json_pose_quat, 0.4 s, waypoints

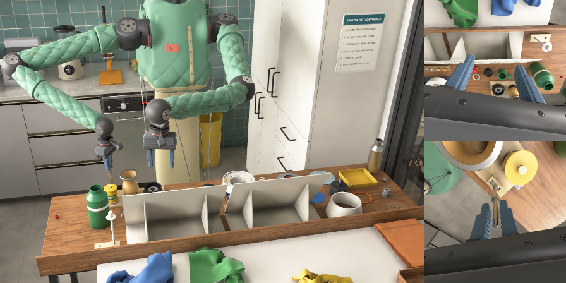R 452 -409 964, 0 0 -100, 84 -54 0, 16. L 918 -211 1233, 0 0 -100, -27 -96 0, 64. Base. Camera 2303 -352 2081, -85 20 -48, 23 97 1
{"right": {"position": [0.452, -0.409, 0.964], "rotation": [0.001, 0.877, 0.480, 0.001], "gripper": 0.016}, "left": {"position": [0.918, -0.211, 1.233], "rotation": [0.000, 0.991, -0.135, -0.002], "gripper": 0.064}, "base": [0.000, 0.000, 0.000]}

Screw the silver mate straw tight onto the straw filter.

{"right": {"rotation": [-0.001, 0.588, 0.809, 0.000]}, "left": {"position": [0.919, -0.211, 1.232], "rotation": [0.002, 0.991, -0.135, -0.001]}}
